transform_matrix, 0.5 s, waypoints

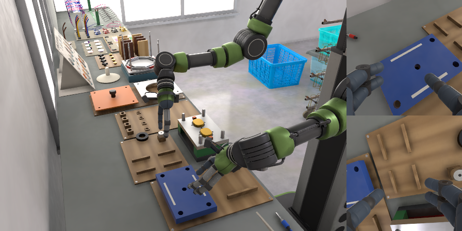R 623 -134 119, 14 20 -97, -18 -96 -22, 62, tips 0 -40 146, 12 39 146, -12 38 146. L 614 144 115, 60 -32 -73, -57 -81 -11, 61, tips 0 40 146, 12 -39 146, -12 -39 147. Base. Camera 888 746 737, -28 -81 -52, -94 34 -3
right matrix: 0.973 -0.183 0.141 0.623 -0.209 -0.957 0.200 -0.134 0.099 -0.224 -0.970 0.119; gripper: 0.062; thumb: 0.000 -0.040 0.146; index: 0.012 0.039 0.146; middle: -0.012 0.038 0.146
left matrix: 0.557 -0.570 0.604 0.614 -0.482 -0.814 -0.323 0.144 0.676 -0.111 -0.729 0.115; gripper: 0.061; thumb: 0.000 0.040 0.146; index: 0.012 -0.039 0.146; middle: -0.012 -0.039 0.147
base: 0.000 0.000 0.000

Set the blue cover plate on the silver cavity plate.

right matrix: 0.983 0.036 0.177 0.631 -0.023 -0.947 0.322 -0.003 0.180 -0.320 -0.930 0.093; middle: -0.012 0.039 0.146
left matrix: 0.945 -0.146 0.292 0.633 -0.050 -0.948 -0.313 0.171 0.322 0.281 -0.904 0.087; gripper: 0.062; thumb: 0.000 0.041 0.146
base: 0.000 0.000 -0.001
